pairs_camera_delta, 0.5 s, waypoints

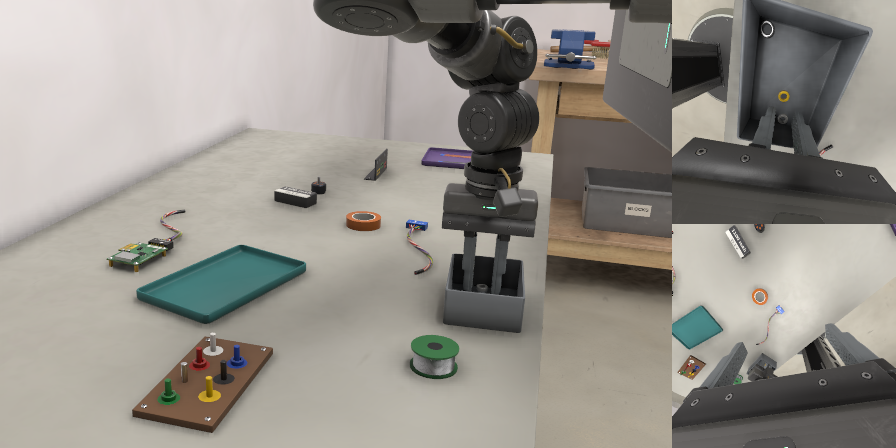R 133 -299 1114, -2 94 33, 75 -20 63, 110. L 187 73 944, -3 94 33, -98 -10 20, 24. Camera 393, 2 -94 -33

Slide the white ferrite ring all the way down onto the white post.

L: position x=+0 y=+0 z=+0 rotation rx=+0.0 ry=-0.1 rz=+0.0 grip=-17
